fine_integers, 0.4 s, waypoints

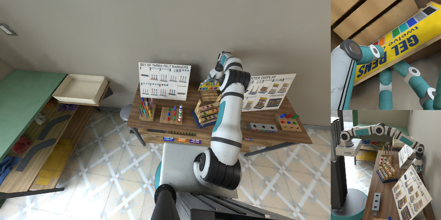R 772 -145 105, 0 0 -100, 99 14 0, 20, tips 0 -18 147, 109 -35 133, 10 14 146, -11 14 147, -113 -36 129. Base. Camera 12 193 844, 51 5 -86, 10 -99 0
77221,-14500,10504,-20558,-23718,-13,1952,0,-1784,14657,10924,-3523,13256,1036,1430,14641,-1068,1421,14675,-11257,-3647,12949,0,0,0

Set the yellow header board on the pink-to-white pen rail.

77247,-14491,9993,-20564,-23726,-21,1845,0,-1639,14657,11284,-3633,12889,942,1282,14639,-974,1273,14674,-11221,-3625,12953,-1,5,0
